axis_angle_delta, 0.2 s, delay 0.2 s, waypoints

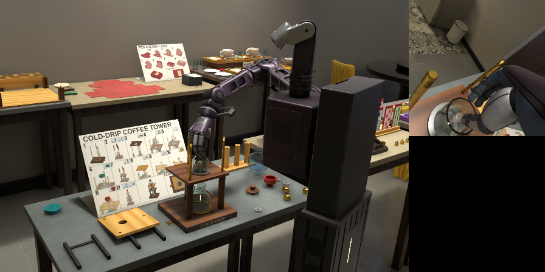R 366 56 250, -2 8 -100, -21 97 9, 18, tips 13 24 105, 20 54 106, 6 55 105, -9 34 53, -18 33 47. Base. Camera -497 1104 777, 60 -73 -33, -77 -64 3

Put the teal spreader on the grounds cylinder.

position: 0.5 -0.3 2.7; gripper: 6.7; thumb: 0.0 -2.9 0.0; index: 0.0 2.9 0.0; middle: 0.0 2.7 0.1; ring: 0.0 0.0 0.2; little: 0.0 0.0 0.2
base: 0.0 0.0 0.0
